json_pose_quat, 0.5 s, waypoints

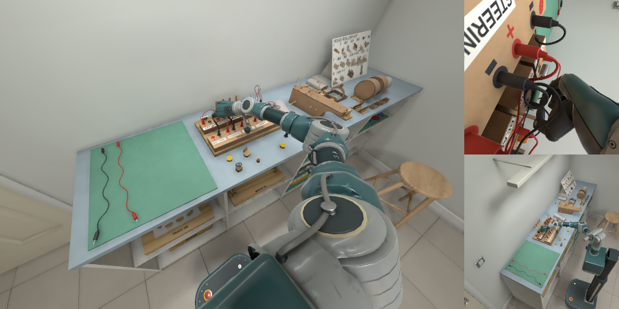R 713 -412 882, 77 -34 -55, 40 92 0, 1, tips 17 34 107, 19 56 108, 6 44 74, -10 40 66, -22 39 59. Base. Head -36 52. Camera 115 -49 1396, 50 -36 -79, -58 -81 0
{"arm": {"position": [0.713, -0.412, 0.882], "rotation": [0.466, 0.179, 0.861, -0.099], "gripper": 0.001, "thumb": [0.017, 0.034, 0.107], "index": [0.019, 0.056, 0.108], "middle": [0.006, 0.044, 0.074], "ring": [-0.010, 0.040, 0.066], "little": [-0.022, 0.039, 0.059]}, "base": [0.000, 0.000, 0.000], "head": [-0.621, 0.900]}

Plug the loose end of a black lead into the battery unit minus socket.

{"arm": {"gripper": 0.000, "thumb": [0.020, 0.058, 0.091], "index": [0.024, 0.034, 0.092], "middle": [0.006, 0.044, 0.070], "ring": [-0.010, 0.040, 0.062], "little": [-0.020, 0.040, 0.056]}, "head": [-0.622, 0.902]}
